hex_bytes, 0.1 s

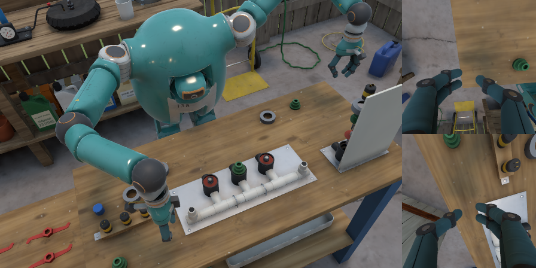R -152 757 372, 1 100 0, -12 0 99, 24, tips 0 -21 146, 12 20 147, -12 20 146. L 470 757 970, -1 100 0, -97 -1 -24, 24, tips 0 21 145, 12 -20 146, -12 -20 146. Base. Camera 1725, -6 73 68, 100 9 0

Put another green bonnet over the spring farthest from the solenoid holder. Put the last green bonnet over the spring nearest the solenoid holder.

800800800800800800CE7800800800800800800800800800800800800800800800CEF800800800800800800800800800800774800
